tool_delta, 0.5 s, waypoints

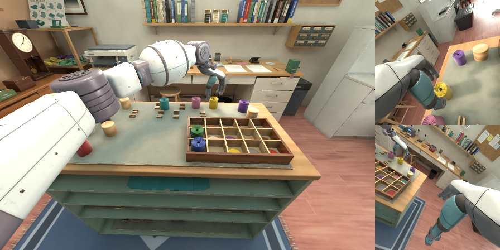R 579 94 209, 0 100 0, 7 0 100, 119, tips 21 -14 152, 30 130 154, 6 130 155. L 150 334 714, 2 100 1, -78 2 -62, 69, tips 21 -13 153, 30 -102 155, 6 -103 155. Base. Head 4 38. Camera 430, 0 61 79, 100 0 0

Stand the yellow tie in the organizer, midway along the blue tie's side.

R500500500t500500500i500500500 L501499507500500500492t500495500i500505500m500505500 B500500500 E499500
